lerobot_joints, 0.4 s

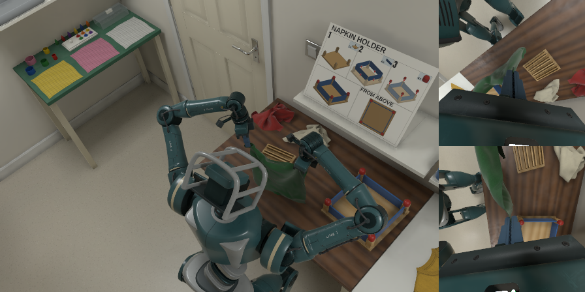R joints 136 44 -96 111 -51 91 -21, 351 -126 1084, 10 18 -98, 99 0 10, 2. L joints 128 43 -91 105 -46 96 11, 349 127 1077, -10 -22 -97, 83 52 -21, 2. Torso joints 266. Base. Camera -430 -529 2369, 43 45 -78, 59 -80 -14
{"right_j1.pos": 136.0, "right_j2.pos": 44.1, "right_j3.pos": -95.7, "right_j4.pos": 110.9, "right_j5.pos": -51.0, "right_j6.pos": 90.7, "right_j7.pos": -21.0, "right_grip.pos": 2, "left_j1.pos": 127.5, "left_j2.pos": 43.4, "left_j3.pos": -91.1, "left_j4.pos": 105.0, "left_j5.pos": -45.7, "left_j6.pos": 96.4, "left_j7.pos": 11.1, "left_grip.pos": 2, "t1.pos": 265.5, "forward.pos": 0.0, "left.pos": 0.0, "turn_left.pos": 0.0}

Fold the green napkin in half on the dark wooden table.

{"right_j1.pos": 136.6, "right_j2.pos": 43.1, "right_j3.pos": -95.9, "right_j4.pos": 110.2, "right_j5.pos": -51.1, "right_j6.pos": 92.1, "right_j7.pos": -20.6, "right_grip.pos": 2, "left_j1.pos": 129.1, "left_j2.pos": 40.0, "left_j3.pos": -90.6, "left_j4.pos": 105.1, "left_j5.pos": -49.4, "left_j6.pos": 100.3, "left_j7.pos": 0.7, "left_grip.pos": 0, "t1.pos": 264.9, "forward.pos": 0.0, "left.pos": 0.0, "turn_left.pos": 0.0}
